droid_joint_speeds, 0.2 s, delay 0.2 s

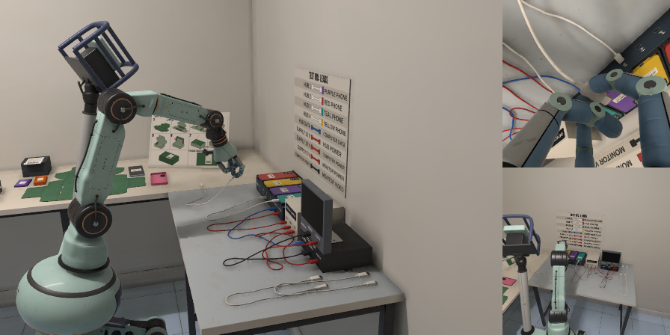R joints -20 1 98 -7 48 6, 500 160 147, 35 11 -93, 90 26 36, 22, tips 0 28 101, 14 4 136, -14 4 136. Torso joints 74. Base. Camera 170 -1495 710, 22 93 -30, 97 -24 -2

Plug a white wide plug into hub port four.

[0.13, 0.33, -0.23, -0.05, 0.03, 0.21, 0.95, 0.000, 0.000, 0.000, 0.000, 0.000, 0.000, 0.000, 0.000, 0.000, 0.000, 0.000, 0.000, 0.00]
